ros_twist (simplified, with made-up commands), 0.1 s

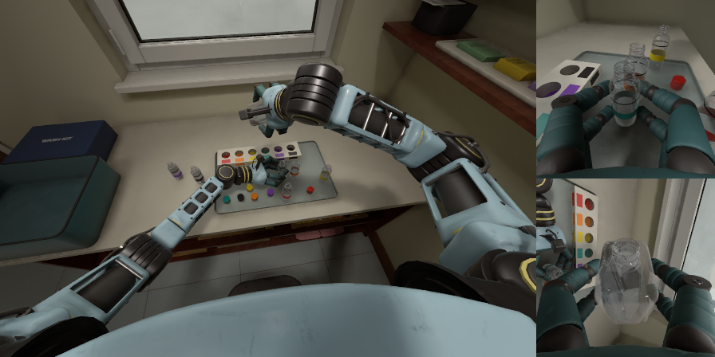R 520 -63 314, 75 22 -63, 62 12 78, 50, tips 19 -33 131, 19 33 131, -19 33 131, -19 -33 131. L 521 -122 46, 21 -93 -30, -98 -22 0, 23, tips 18 19 130, 19 -20 130, -19 -21 131, -19 21 130. Base. Head -8 56. Camera 124 -11 603, 55 -8 -83, -14 -99 0

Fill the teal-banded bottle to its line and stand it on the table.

right_twist: {linear: {x: 0.006, y: -0.003, z: -0.054}, angular: {x: -0.07, y: -0.12, z: 0.00}}
right_gripper: {position: 0.035}
right_thumb: {thumb_x: 0.000, thumb_y: 0.000, thumb_z: 0.000}
right_index: {index_x: 0.000, index_y: 0.000, index_z: 0.000}
right_middle: {middle_x: 0.000, middle_y: 0.000, middle_z: 0.000}
right_ring: {ring_x: 0.000, ring_y: 0.000, ring_z: 0.000}
left_twist: {linear: {x: 0.000, y: 0.000, z: 0.000}, angular: {x: 0.00, y: 0.00, z: 0.00}}
left_gripper: {position: 0.008}
left_thumb: {thumb_x: 0.000, thumb_y: 0.000, thumb_z: 0.000}
left_index: {index_x: 0.000, index_y: 0.000, index_z: 0.000}
left_middle: {middle_x: 0.000, middle_y: 0.000, middle_z: 0.000}
left_ring: {ring_x: 0.000, ring_y: 0.000, ring_z: 0.000}
cmd_vel: {linear: {x: 0.000, y: 0.000}, angular: {z: 0.00}}
head: {pan: 0.00, tilt: 0.00}
